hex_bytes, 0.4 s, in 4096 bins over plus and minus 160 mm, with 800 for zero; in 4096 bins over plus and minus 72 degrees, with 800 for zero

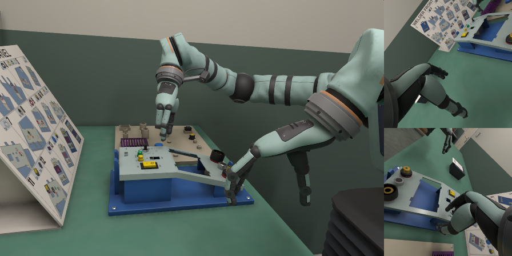R -45 203 610, -1 100 0, -19 0 -98, 22, tips 13 15 104, 13 62 105, 5 37 62. L 114 190 332, 0 100 0, 100 0 -2, 81, tips 13 10 103, 17 -88 105, 3 -88 105. Base. Camera 294, 2 29 96, 100 -7 0

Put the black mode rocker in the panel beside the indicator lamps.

7DB43687A7FB7F99CBDF97F676982E7F68978228008008228047FF800800800800000800800800800800800800800800800800800
